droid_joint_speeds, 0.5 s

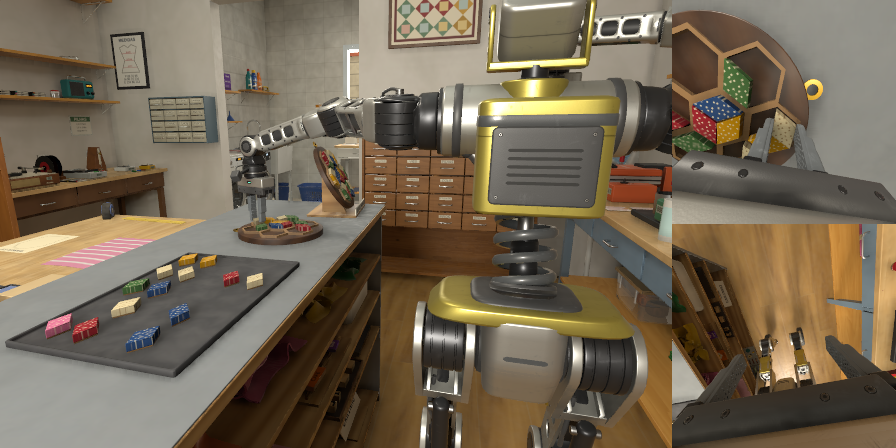R joints 128 29 -101 98 -56 94 -113, 394 -89 295, 0 0 -100, 0 -100 0, 110. L joints 95 36 113 49 69 74 77, 346 681 41, 0 0 -100, 39 92 0, 29. Torso joints 418. Base. Camera -755 106 313, 93 28 -24, 29 -96 -1

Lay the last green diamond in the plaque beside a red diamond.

[0.00, 0.00, 0.00, 0.00, 0.00, 0.00, 0.00, 0.00, -0.02, 0.01, 0.01, -0.03, 0.00, 0.00, 0.01, 0.60, 0.000, 0.000, 0.000, 0.000]
